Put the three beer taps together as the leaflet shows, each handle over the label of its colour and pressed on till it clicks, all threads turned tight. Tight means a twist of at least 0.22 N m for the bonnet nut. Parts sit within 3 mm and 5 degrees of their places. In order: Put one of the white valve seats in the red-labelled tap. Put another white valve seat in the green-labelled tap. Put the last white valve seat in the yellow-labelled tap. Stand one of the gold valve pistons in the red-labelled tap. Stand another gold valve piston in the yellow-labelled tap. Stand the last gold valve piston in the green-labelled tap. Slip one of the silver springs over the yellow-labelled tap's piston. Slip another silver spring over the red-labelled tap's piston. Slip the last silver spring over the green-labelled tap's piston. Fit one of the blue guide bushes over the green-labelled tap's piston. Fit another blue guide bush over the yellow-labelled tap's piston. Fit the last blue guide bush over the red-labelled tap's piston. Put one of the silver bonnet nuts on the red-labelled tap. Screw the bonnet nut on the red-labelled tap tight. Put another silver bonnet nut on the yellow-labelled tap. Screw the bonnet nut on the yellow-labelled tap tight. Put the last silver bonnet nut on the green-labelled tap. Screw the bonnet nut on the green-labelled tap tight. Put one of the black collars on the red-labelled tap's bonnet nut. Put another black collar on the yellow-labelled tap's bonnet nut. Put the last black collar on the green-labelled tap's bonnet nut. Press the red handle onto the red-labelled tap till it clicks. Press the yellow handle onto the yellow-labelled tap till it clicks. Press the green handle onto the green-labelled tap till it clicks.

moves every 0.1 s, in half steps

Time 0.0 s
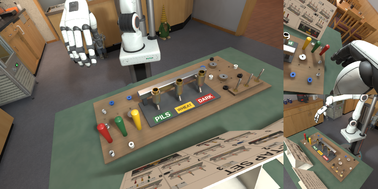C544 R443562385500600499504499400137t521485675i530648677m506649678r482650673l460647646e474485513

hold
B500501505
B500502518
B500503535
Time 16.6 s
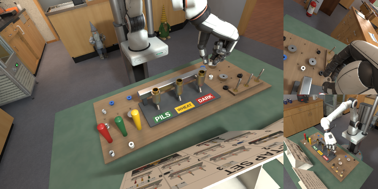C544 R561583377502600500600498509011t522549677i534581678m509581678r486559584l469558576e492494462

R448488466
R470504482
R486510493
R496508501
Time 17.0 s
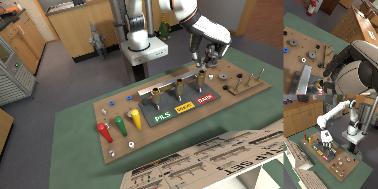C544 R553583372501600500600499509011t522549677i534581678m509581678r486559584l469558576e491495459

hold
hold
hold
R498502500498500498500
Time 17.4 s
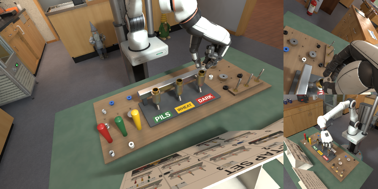C544 R553583372501600500600499509011t522549677i534581678m509581678r486559584l469558576e491495459

R498508500497500497500
R498518502499500496500
R498524502
R498522502
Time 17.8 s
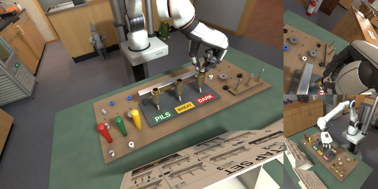C544 R553588372503600499600497509011t522549677i534581678m509581678r486559584l469558576e491495459

R498512502
hold
R498500500
hold
hold
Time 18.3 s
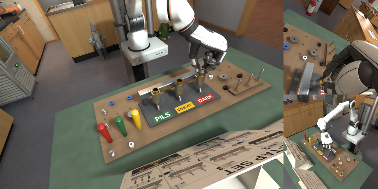C544 R553589371503600499600497509011t522549677i534581678m509581678r486559584l469558576e491495458

R498498502t500504499i500498499m500498499
Rt500501500i500499500m500499500
Rt500499500i500501500m500501500
Rt500499500i500501500
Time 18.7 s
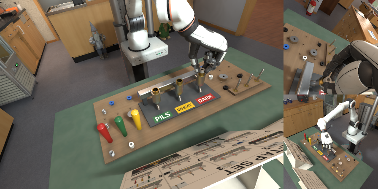C544 R553589372503600499600497509013t522547677i534581679m509582678r486559584l469558576e491495458

Rt500498500i500502500m500502500
Rt500498500i500503500m500503500
Rt500496500i500504500m500505500
Rt500498500i500504500r500500501l500500501
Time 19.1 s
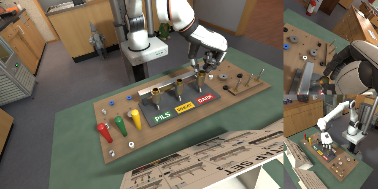C544 R553589372503600499600497509018t521545677i534584678m509585678r486559584l469558576e491495458

Rt500500499i500504500r500498504l501498503
Rt500502500i500502500r500498507l501498504
Rr500499507l501498504
Rr500499504l501499503
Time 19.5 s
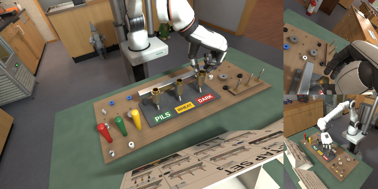C544 R553589372503600499600497509021t521546677i534588678m509587678r486557591l470556581e491495458

Rr500500503l500500502
Rr500500502l500500503
hold
R500496502
R500490502
R498482500
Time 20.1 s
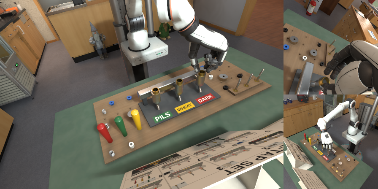C544 R553588372503600499600497509021t521546677i534588678m509587678r486557594l469555584e491495459

R498470500
R498462500
R498468502
R498482502
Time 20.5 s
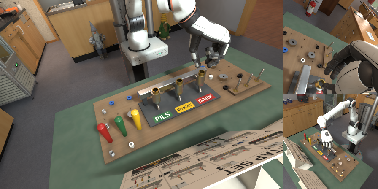C544 R553582372503600499600497509021t521546677i534588678m509587678r486557594l469555584e490494460

R498490502
hold
hold
hold
B500499500
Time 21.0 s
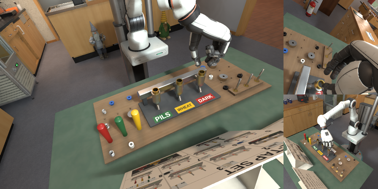C544 R553581372503600499600497509021t521546677i534588678m509587678r486557594l469555584e490494460

B500493500
B500480500
B501466500
B501454500
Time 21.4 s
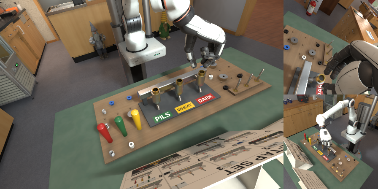C544 R546581369502600499600498509021t521546677i534588678m509587678r486557594l469555584e483494457

B501445500
B501441501
B501440501
B500442500
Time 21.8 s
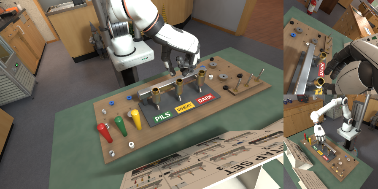C544 R523581359503600499600497509021t521546677i534588678m509587678r486557594l469555584e460494448

B500449500
B501459500
B501470500
R502500502 B500483500
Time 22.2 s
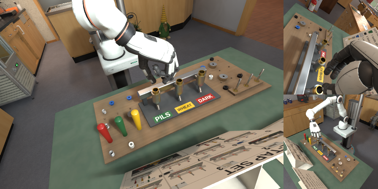C544 R505581352503600499600497509021t521546677i534588678m509587678r486557594l469555584e443494440

hold
hold
hold
hold
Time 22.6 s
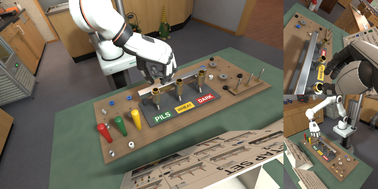C544 R505581351503600499600497509021t521546677i534588678m509587678r486557594l469555584e441494440

hold
R493494495t500497500i500502500m500502500
R486492485
R474498467
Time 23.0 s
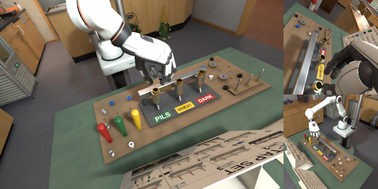C544 R503580350503600499600497509024t521544677i534589678m509589678r486557594l469555584e441495439

R463504453
R452508437
R444510428500500502500
R441512425
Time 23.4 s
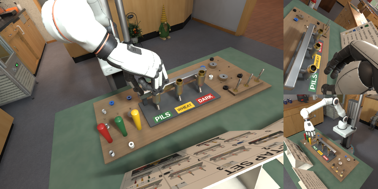C544 R495581339503600499600497509025t521543677i534590679m509589678r486557594l469555584e440501428

R440514423
R443522424
R448534429
R452550437498502502500
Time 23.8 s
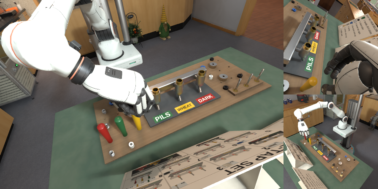C544 R482587320502600500600498509025t521543677i534590679m509589678r486557594l469555584e436514414

R457564444
R469574460498500502500
R480580472
R491572486
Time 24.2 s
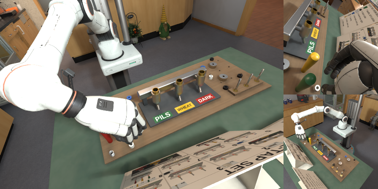C544 R474603310501600501600499509025t521543677i534590679m509589678r486557594l469555584e434527404

R495554495
R498534500
R500520500
hold
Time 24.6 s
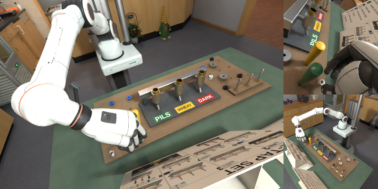C544 R474612309501600500600499509025t521543677i534590679m509589678r486557594l469555584e434530402

R500502502
hold
hold
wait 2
R501498504
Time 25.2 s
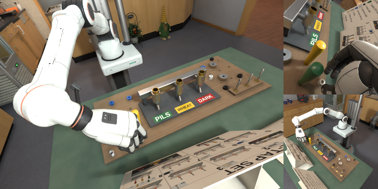C544 R474612309501600500600499509025t521543677i534590679m509589678r486557594l469555584e434530402

hold
hold
hold
R500506502
R500516502
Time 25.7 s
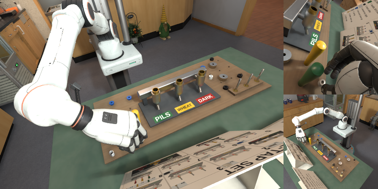C544 R474613309501600499600499509025t521543677i534590679m509589678r486557594l469555584e434530402

R500530502
R500536502
R501530504
R499516504
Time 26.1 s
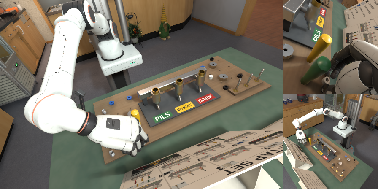C544 R474620309501600500600499509025t521543677i534590679m509589678r486557594l469555584e434532401

R498506502
hold
hold
Rt500504500i500496500m500496500
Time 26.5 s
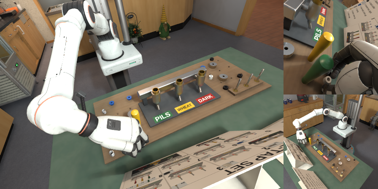C544 R474621309501600500600499509025t521543677i534590679m509589678r486557594l469555584e434532401

Rt500506500i500493500m500494500
Rt500506500
Rt500506500i500493500m500494500
Rt500505500i500493500m500494500
